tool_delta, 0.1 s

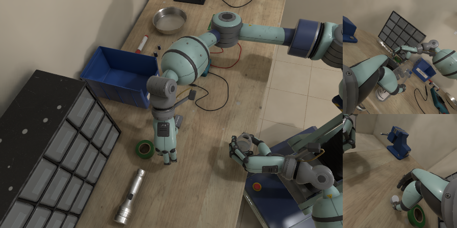R -82 728 276, 0 100 0, -7 0 -100, 42, tips 15 19 125, 24 75 126, 6 75 125, -10 40 66. L 122 693 287, -40 31 86, 91 1 42, 18, tips 16 -29 124, 25 -61 124, 7 -63 124, -10 -43 56. Camera 771, -10 87 48, 99 12 0

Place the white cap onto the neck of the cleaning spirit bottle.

R500500502500500500499t500500500i500500500m500500500r500500500 L497499502500500499485t499480494i499505499m499513493r500501500
